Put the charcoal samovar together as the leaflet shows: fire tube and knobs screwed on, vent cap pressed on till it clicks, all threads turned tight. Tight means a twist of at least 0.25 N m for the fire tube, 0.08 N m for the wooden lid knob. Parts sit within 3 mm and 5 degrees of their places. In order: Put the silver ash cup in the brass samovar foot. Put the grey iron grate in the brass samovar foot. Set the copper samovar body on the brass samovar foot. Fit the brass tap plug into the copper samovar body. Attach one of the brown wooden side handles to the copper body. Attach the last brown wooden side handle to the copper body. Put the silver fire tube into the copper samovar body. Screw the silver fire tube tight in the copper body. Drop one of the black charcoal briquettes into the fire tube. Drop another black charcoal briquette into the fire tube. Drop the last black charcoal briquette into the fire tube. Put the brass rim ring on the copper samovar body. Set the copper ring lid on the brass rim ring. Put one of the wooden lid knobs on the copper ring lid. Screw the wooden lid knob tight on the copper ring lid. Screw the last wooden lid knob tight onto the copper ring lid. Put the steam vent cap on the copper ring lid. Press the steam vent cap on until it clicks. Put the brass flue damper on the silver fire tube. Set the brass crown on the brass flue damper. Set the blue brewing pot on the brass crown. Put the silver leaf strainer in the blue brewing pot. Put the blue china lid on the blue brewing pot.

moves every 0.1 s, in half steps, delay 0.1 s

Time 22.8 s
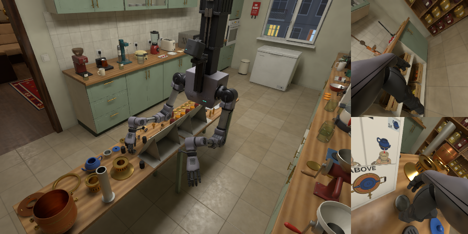C534 R422765531500600500483500402065t515507624i524586625m505587625r489540566l473538560e484730606 L531744444517597481512517598096t515512623i526395624m505394625r484394622l460398603e587732524

hold
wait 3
R500504500
R500510500
R500518500
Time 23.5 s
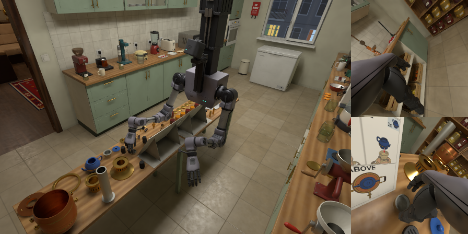C534 R422766531500600500483500402065t515507624i524586625m505587625r489540566l473538560e484731606 L531744444517597481512517598096t515512623i526395624m505394625r484394622l460398603e587732524

R500524500500498500500
R500524502
R500524502
R500520500
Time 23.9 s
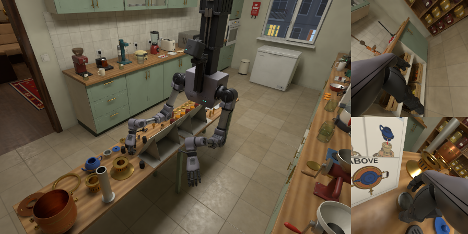C534 R422772531500600500484500401065t515507624i524586625m505587625r489540566l473538560e484731607 L531744444517597481512517598096t515512623i526395624m505394625r484394622l460398603e587732524

R502512500t500502500i500498500m500498500
R500504500t500505500i499495500m500495500
Rt500505500
Rt500505500i500495500m500495500
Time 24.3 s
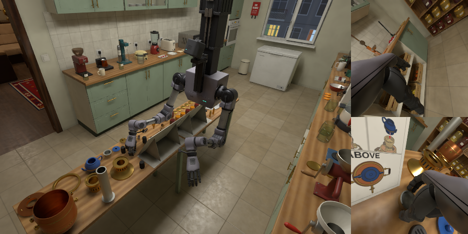C534 R422773531500600500484500401057t515511624i524582625m505583625r489540566l473538560e484731607 L531744444517597481512517598096t515512623i526395624m505394625r484394622l460398603e587732524

R500500500t500504500i500495500m500495500
Rt500504500i500495500m500495500
Rt500504500i500495500m500495500
Rt500504500i500495500m500495500
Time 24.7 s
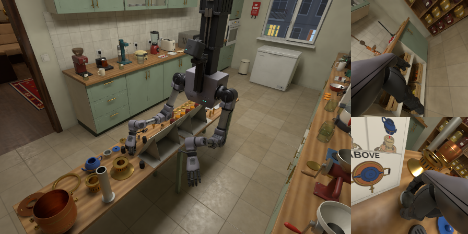C534 R422773531500600500483500401048t515515624i523577625m505578625r489540566l473538560e484731607 L531744444517597481512517598096t515512623i526395624m505394625r484394622l460398603e587732524

Rt500504500i500495500m500495500
Rt500503500i500499500m500499500
Rt500509499i500498499m500498499r500500498l500500498
Rt501515498i500495499m500495498r500500497
Rt501515498i500494499m500494498l500500497
Rt501515498i499492499m500492498r500500497
